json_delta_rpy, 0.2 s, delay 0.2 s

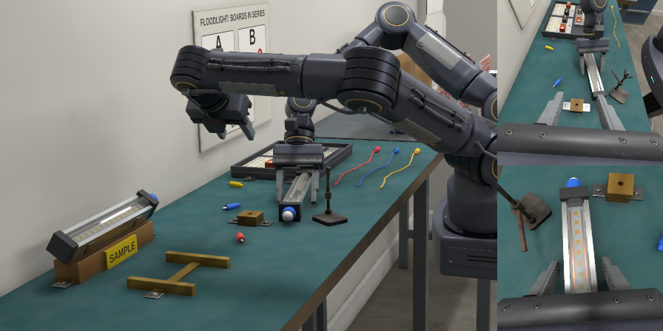R 475 83 920, -12 52 -85, 98 21 0, 65. L 523 291 1105, 0 -77 -64, -100 0 0, 50. Base. Camera -134 1755 1409, 39 -89 -23, -92 -39 -4

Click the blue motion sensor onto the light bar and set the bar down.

{"right": {"position": {"x": -0.3, "y": 0.5, "z": 38.7}}}
